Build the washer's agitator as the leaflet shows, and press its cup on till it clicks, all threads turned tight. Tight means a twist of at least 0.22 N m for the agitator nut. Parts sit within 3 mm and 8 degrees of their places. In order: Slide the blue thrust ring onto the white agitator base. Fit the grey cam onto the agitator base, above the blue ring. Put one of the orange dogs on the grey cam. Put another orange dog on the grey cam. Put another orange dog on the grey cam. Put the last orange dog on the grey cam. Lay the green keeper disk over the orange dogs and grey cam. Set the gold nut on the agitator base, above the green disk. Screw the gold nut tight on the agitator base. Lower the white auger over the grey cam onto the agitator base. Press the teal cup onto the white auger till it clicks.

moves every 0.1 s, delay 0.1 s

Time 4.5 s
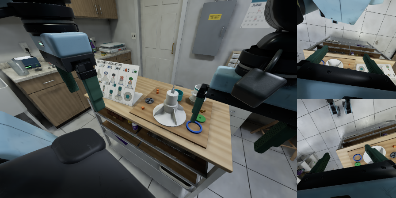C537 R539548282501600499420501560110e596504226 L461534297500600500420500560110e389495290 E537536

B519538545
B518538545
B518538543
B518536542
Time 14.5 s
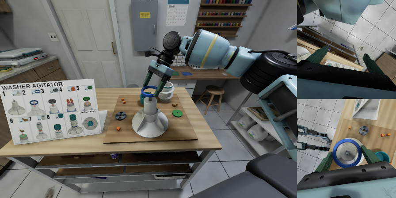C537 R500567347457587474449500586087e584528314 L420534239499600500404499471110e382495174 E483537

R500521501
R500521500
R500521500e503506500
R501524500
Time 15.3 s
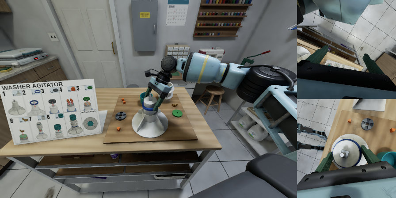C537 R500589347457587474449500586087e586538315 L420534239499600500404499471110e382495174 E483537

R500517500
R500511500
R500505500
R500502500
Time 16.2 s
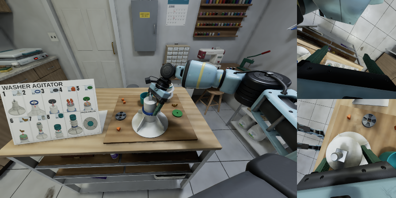C537 R500593347457587475449500586101e586541315 L420534239499600500404499471110e382495174 E483537

hold
R500493500
R500482500e498488500
R500465500
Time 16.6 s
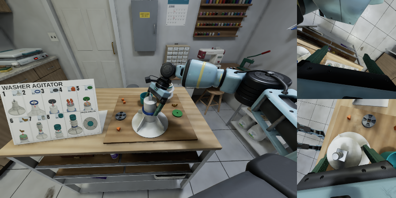C537 R500588347457587474449500586101e586538315 L420534239499600500404499471110e382494174 E483537

R500450500
R499440499500499500500
R498438498499498500500e488472498
R497450495500487499500
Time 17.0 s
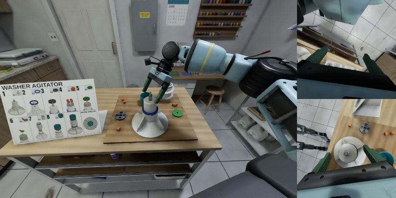C537 R500562347458587473446500584101e584528314 L420534239499600500404499471110e382495174 E483537

R496470492501468499500
R495487490500455500497
R495494490499451500500
R495497490500455500500e449497501
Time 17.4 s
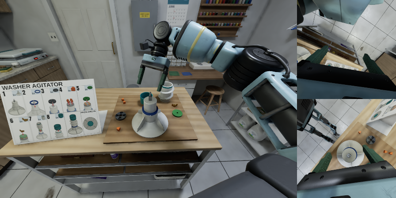C537 R498556343479587455409500542098e565526316 L420534239499600500404499471110e382494174 E483537

R495498491500464500500e459491496
R495499492500471499500e466482491
R495499494501473500497e467474486 Le500499499
R494502495501473500500e465474483
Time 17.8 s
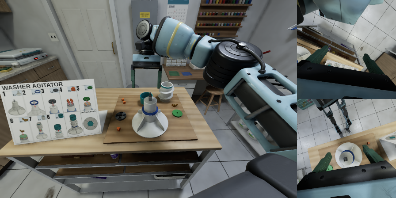C537 R496556340505587450401500490095e549519313 L420534239499600500404499471110e382494174 E483537

R494500496501474500500e463476481
R494501497500474500500e462483479
R495501498500473500500e463488478
R494503498501470500500e466493482
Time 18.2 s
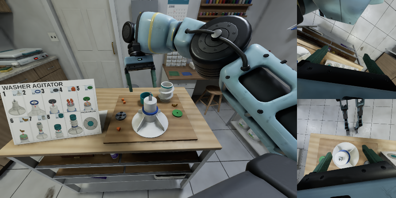C537 R493556338524587457413500451095e532511305 L420534239499600500404499471110e382494174 E483537

R493505500501466500500e474499485
R492504503501461500497e478502489
R490506505500456500500e484504493
R487509508500452500500e493505498
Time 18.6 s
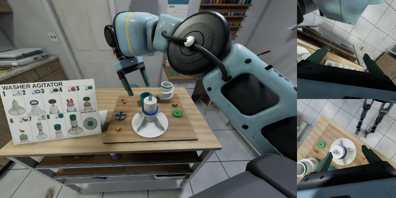C537 R490558339542587475449500414092e522511300 L420534239499600500404499471110e382494174 E483537

R484511513500451500500e497507501
R480516516500451500497e497507501
R475516519501451501500e497505502
R471519520500451501500e497505501
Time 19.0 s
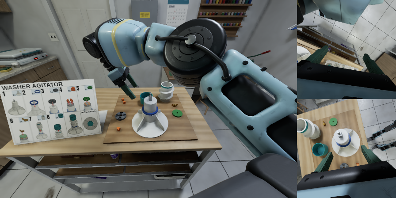C537 R481564346548587510520500402089e521514300 L420534239499600500404499471110e382494174 E483537

R469520521500451501500
R469520520501450500497
R472519518501450500500e513498507
R475518515500451501500e519497510
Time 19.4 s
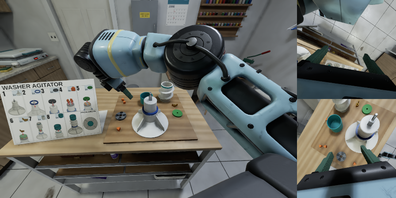C537 R466573355525587542587499450086e523515302 L420534239499600500404500471110e382494174 E483537

R477517512500453501500e523498511
R480518510500459501500
R483521508500472501500
R486526507500486500500
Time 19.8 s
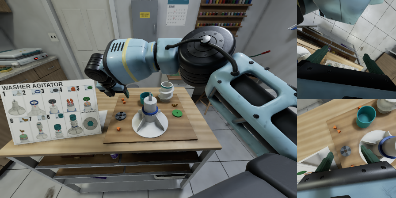C537 R459581359501588548600500497086e529517307 L420534239499600500404499471110e382495174 E483537

R489529506500495500500
R492531505
R495533503e490518501
R497533502e492516500
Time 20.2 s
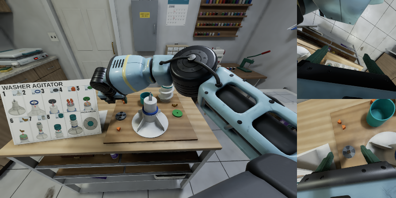C537 R455596361499588548600500502086e525526308 L420534239499600500404499471110e382495174 E483537

R498534501e494517501
R500532501
R501528500
R500519500
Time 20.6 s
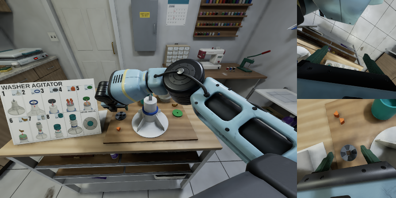C537 R455607361499588548600500502086e523533308 L420533238499600500404500471110e382494174 E483537

R500511499
hold
hold
R501508499
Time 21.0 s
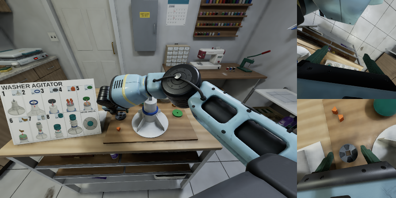C537 R454610361499588548600500502086e523535308 L420533238499600500404499471110e382494174 E483537

R502517498
R501520499
R501515500e501514502
R500509499e502511502
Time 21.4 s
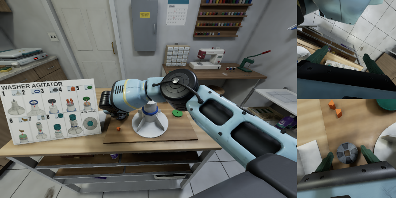C537 R455618360499588548600500502086e523540309 L420534239499600500404499471110e382495174 E483537

hold
hold
R500499501500500500475
hold
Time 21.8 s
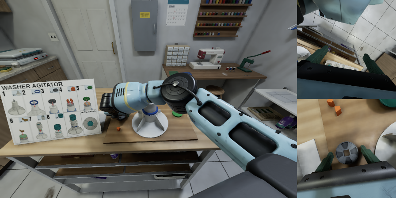C537 R455618360499588548600500502085e523541309 L420534239499600500404499471110e382494174 E483537

hold
hold
hold
hold
R500489500
